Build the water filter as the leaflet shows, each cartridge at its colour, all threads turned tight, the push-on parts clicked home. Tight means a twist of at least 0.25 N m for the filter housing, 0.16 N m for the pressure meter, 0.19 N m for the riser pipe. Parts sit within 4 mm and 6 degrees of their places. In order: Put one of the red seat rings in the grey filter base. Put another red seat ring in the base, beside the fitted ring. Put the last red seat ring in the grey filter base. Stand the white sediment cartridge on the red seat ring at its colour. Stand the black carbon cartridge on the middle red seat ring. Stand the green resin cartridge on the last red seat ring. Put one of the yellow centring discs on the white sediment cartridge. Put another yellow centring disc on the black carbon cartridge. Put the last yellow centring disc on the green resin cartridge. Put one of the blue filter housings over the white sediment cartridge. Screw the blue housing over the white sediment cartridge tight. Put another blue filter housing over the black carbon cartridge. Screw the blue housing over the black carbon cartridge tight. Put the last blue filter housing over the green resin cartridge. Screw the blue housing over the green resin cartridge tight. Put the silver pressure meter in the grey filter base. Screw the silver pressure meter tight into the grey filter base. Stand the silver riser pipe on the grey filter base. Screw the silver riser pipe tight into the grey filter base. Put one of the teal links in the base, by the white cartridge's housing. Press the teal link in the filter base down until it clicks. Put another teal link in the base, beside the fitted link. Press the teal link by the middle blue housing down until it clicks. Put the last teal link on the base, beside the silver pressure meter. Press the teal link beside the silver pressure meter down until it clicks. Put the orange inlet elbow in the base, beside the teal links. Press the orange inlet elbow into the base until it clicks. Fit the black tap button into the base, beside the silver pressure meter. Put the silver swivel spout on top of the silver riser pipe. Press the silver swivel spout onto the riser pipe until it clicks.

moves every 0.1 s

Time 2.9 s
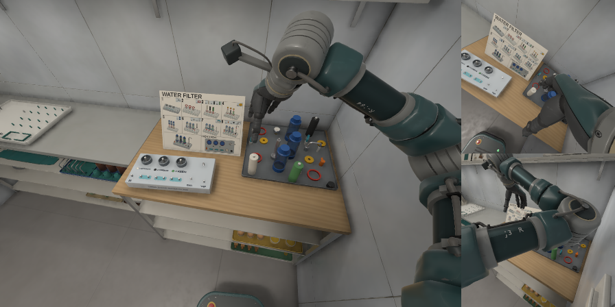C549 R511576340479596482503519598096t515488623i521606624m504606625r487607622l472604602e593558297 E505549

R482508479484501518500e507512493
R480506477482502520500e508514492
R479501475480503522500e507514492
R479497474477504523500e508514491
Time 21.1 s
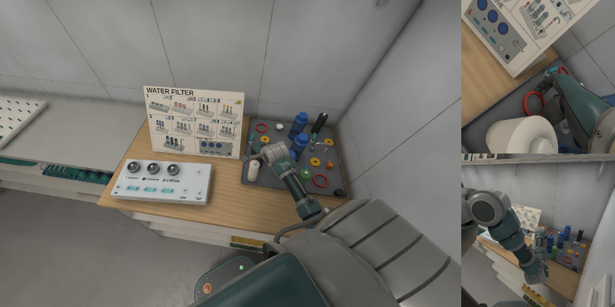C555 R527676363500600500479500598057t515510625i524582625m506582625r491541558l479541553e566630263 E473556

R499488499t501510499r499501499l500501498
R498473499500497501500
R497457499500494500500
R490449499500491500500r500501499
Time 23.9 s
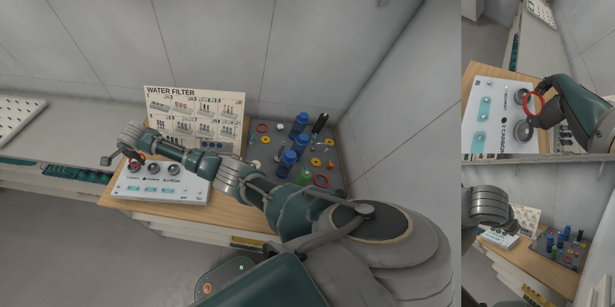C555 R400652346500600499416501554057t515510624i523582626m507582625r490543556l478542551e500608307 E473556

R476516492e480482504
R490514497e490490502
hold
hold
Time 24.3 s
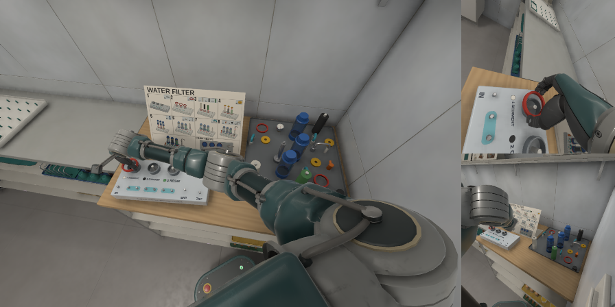C555 R394657343500600500416500555057t515510624i523582626m507582625r490543556l478542551e494603307 E473556

hold
hold
hold
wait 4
R502499499502500500500
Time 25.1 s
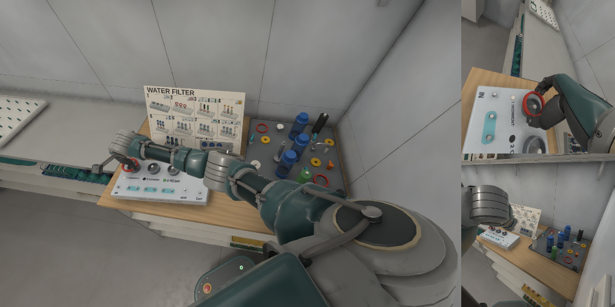C555 R394657344500600500416500555057t515510624i523582626m507582625r490543556l478542551e495603307 E473556

R503499499504500499500e503498504
R504497499505500498500e504496507
R503495499504500499500e503495507
R502497499502500499500e502496504
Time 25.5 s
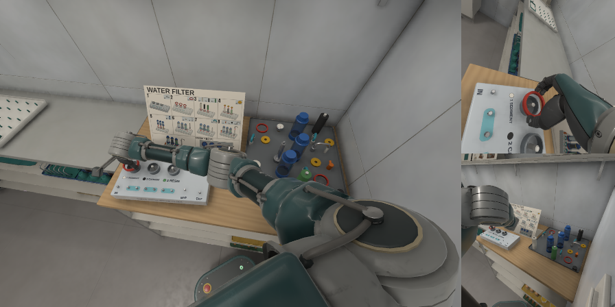C556 R395657344501600505416498555057t515510624i523582626m507582625r490543556l478542551e496603310 E473556

R501498499
hold
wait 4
R500501498
R500503498
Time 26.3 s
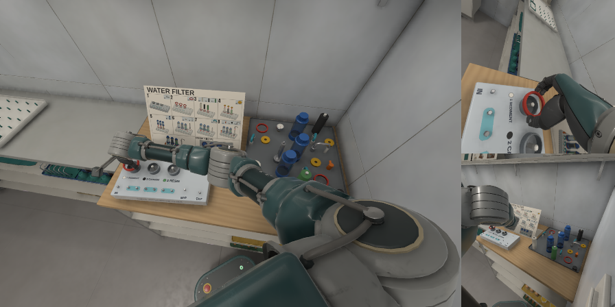C555 R395656344502600505416498555057t515510624i523582626m507582625r490543556l478542551e497602310 E473556

R500504498e499496502
R500505499e500494504
R501504500e499494504
R501506498e499496502
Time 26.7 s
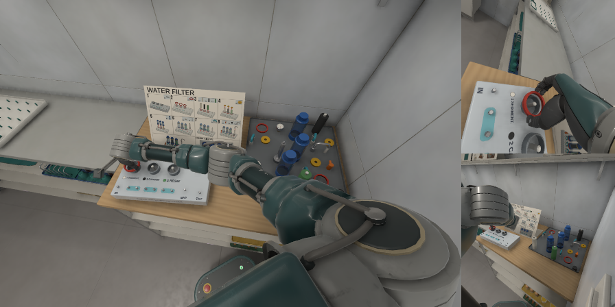C556 R395659344502600505416499555057t515510624i523582626m507582625r490543556l478542551e497601311 E473556

R500505498e498496502
R500505499e498496502
R500505499e498496502
R500505499e498496502
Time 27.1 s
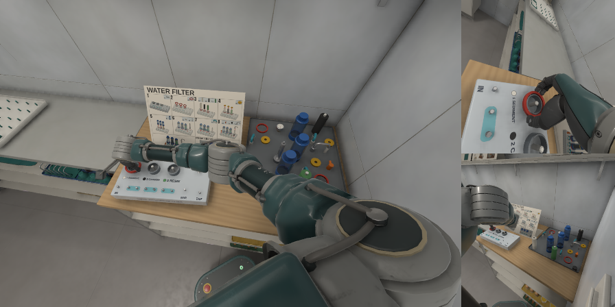C555 R395661344502600505416499555057t515510624i523582626m507582625r490543556l478542551e496600312 E473556

R500505498e498496502
R500504499e498496501
R500504499e497496501
R500505499e497496501
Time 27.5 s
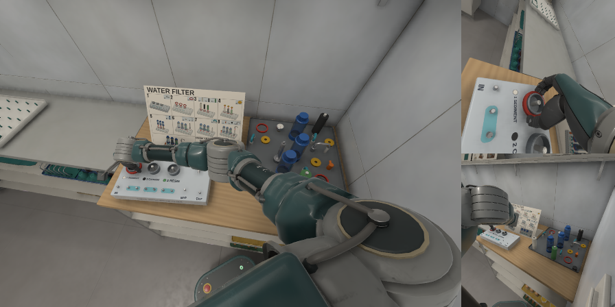C555 R395663344502600505416499555057t515510624i523582626m507582625r490543556l478542551e496598313 E473556

R500505498e497496501
R500505499e497496500
R500504499e497497499
R500499499e499501499
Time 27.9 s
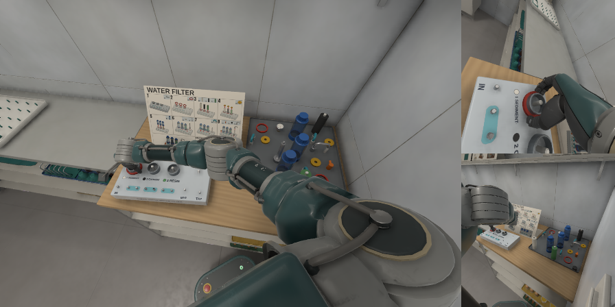C555 R395664344502600505416498555057t515509624i523581626m507582625r490543556l478542551e495597314 E473556

Rt502511500m499495499e501502499
hold
hold
R501500498
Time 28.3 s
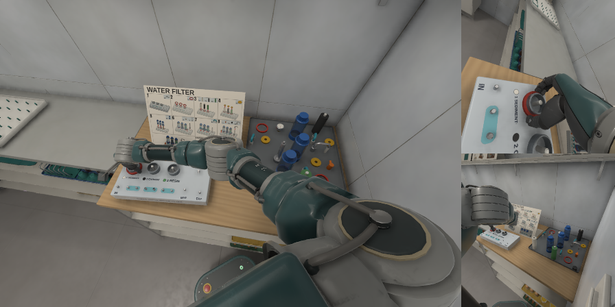C556 R395664344502600505416499555057t516510625i523581626m506582625r490543556l478542551e495597313 E473556

hold
Rt500508500i500497500m500496499
Rt500503500i500499500m500499500
R500500499t500499500i500501500m500501500e498496501
Rt500498500i500501500m500501500e498494503
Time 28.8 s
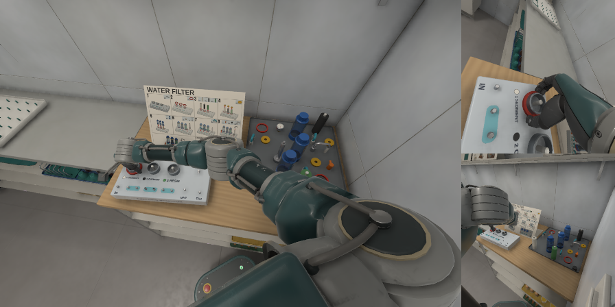C555 R395664344502600505416499555058t516509625i523582626m506583625r490543556l478542551e495597314 E473556

R500498499t500498500i500502500m500502500
R501492499t500497500i500502500m500502500
R502483498t500495500i500506500m500506500r500499501l500499501
R510477497i500506500m500506500r500497503e515492513
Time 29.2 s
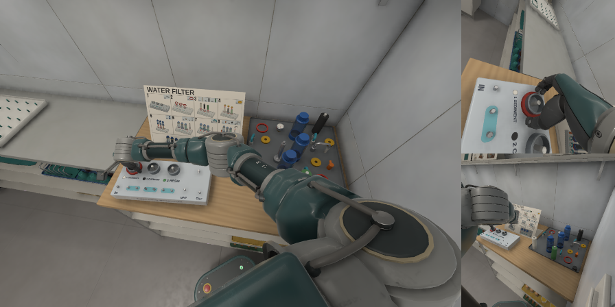C556 R396661343502600505416499555065t516506625i523585626m506586625r490542556l478541551e497595316 E473556

R521475495500501500500t499497500r500498506l500499504e527493518
R535477493500502500500l500499504e540497520
R545479491500503500500t499500500l501499506e548502518
R552481490499503500500r500500502e553506513
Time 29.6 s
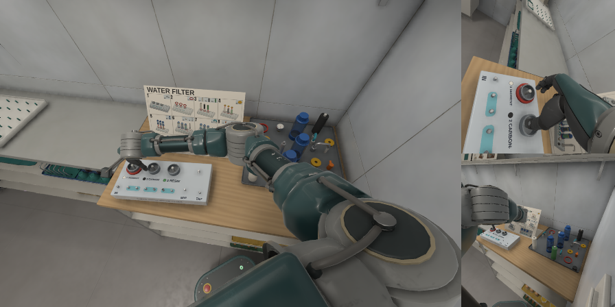C556 R408652342501600506418498557072t515503625i523590626m506590625r490540562l478540556e511594323 E473556

R555483489499504500500r500500502l501499504e555505510
R557484489499504500500r500500502l500500502
R557485489499505500500r500500502
R557485489499505500500r500500502
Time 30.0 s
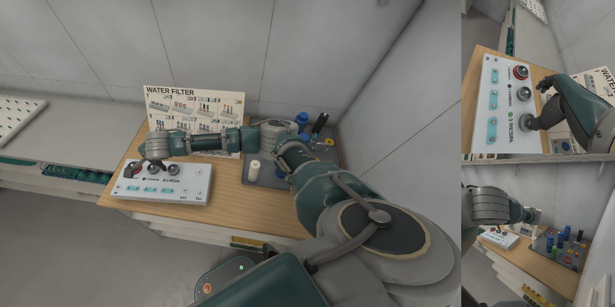C556 R430645338501600505421497561072t515503625i523590626m506590625r490540564l478539559e533595327 E473556

R557486489499505500500r500500502
R557487489499505499500e553489498
R557487489498506499500
R557487489498506500500
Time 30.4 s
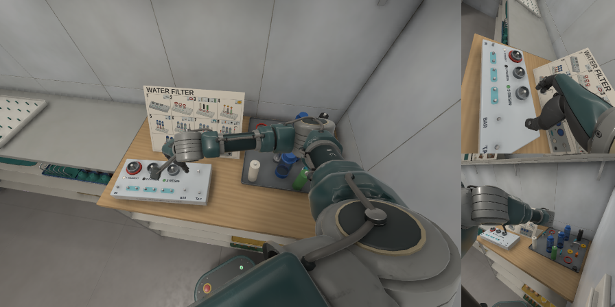C556 R453640334501600504426498567072t515503625i523590626m506590625r490540566l478539559e554591326 E473556

R558487491499505500500
R558488495499505500500
R558487501499505500500
R556486509499505500500
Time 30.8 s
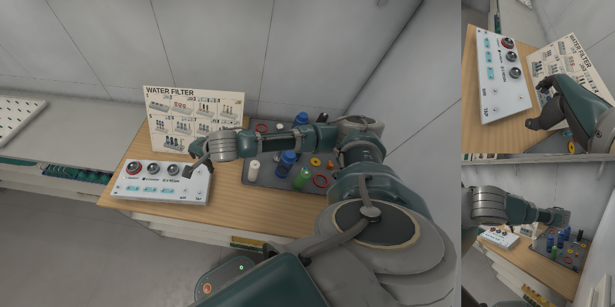C555 R476635333500600502431498572072t515503625i523590626m506590625r490540566l478539559e577584320 E473556

R554485518499505499500
R549485527499505499500
R544485534499505500500
R539486541500504501500
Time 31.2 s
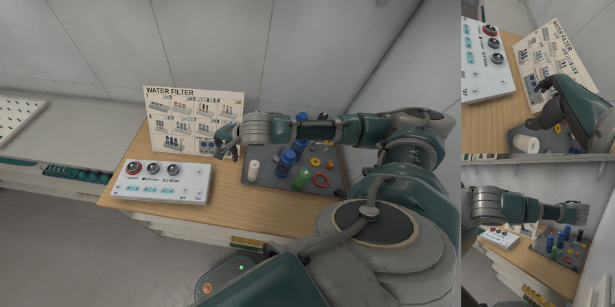C555 R496629344500600501436499577072t515503625i523590626m506590625r490540566l478539559e593570312 E473556

R535487546500504500500
R531488548500503500500
R529489549500502500500
R529491549500501500500e503489499
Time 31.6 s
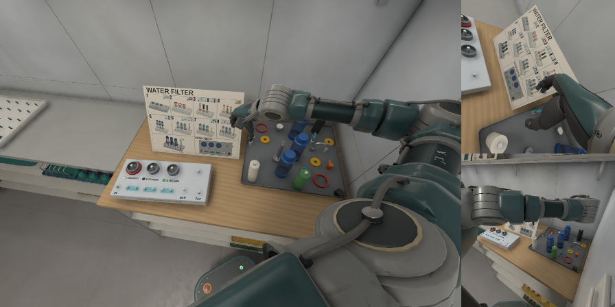C555 R509624363500600501439499579072t515503625i523590626m506590625r490540566l478539559e598564308 E473556

R529494548
R525496542
R520500534
R516501529
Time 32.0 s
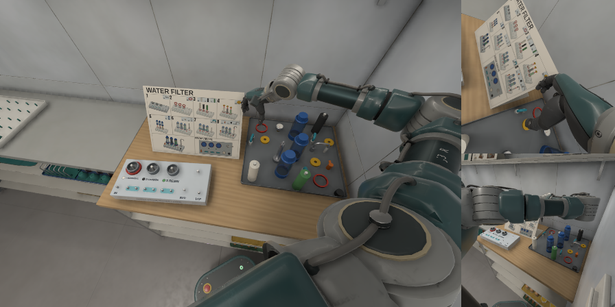C556 R519623381500600500439500580072t515503625i523590626m506590625r490540566l478539559e597562309 E473556

R515502526
R517505528
R520509532
R522518537
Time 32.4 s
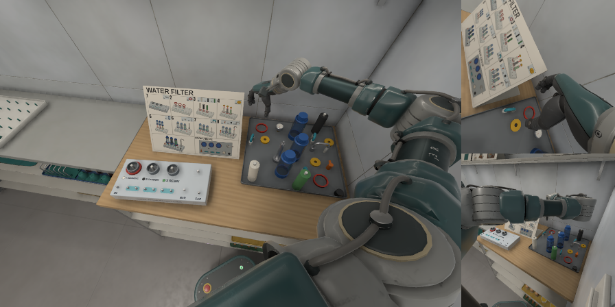C556 R526625393500600500439500579072t515503625i523590626m506590625r490540566l478539559e594565312 E473556

R523526539
R521537536
R518544531
R513551521
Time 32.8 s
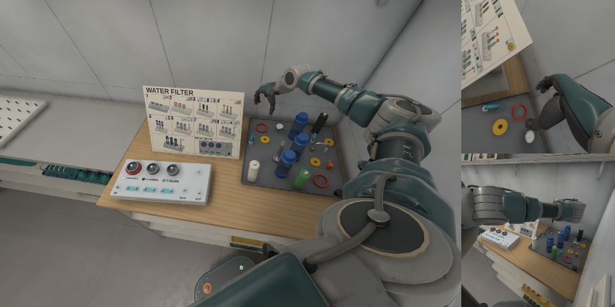C556 R534639408499600500439500579072t515503625i523590626m506590625r490540566l478539559e585572318 E473556

R509555514
R504557506
R501555501
R500543498
